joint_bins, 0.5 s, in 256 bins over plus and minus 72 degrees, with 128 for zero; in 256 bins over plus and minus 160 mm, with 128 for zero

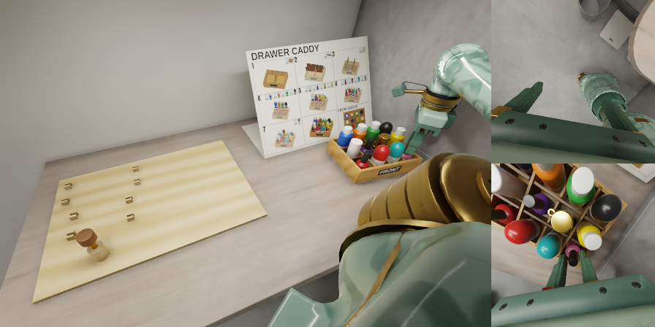R joints 121 128 -93 85 121 -126 -9, 116 -725 904, -1 0 -100, 15 -99 0, 24. L joints 148 75 -122 134 144 -113 83, 363 317 997, 0 1 -100, -18 -98 -1, 110. Torso joints 244. Base. Head -52 42. Camera 159 -66 1284, 46 -58 -67, -78 -62 0

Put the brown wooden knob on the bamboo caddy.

107 127 149 143 152 116 148 125 128 128 128 128 128 128 128 255 127 128 128 128 128 128
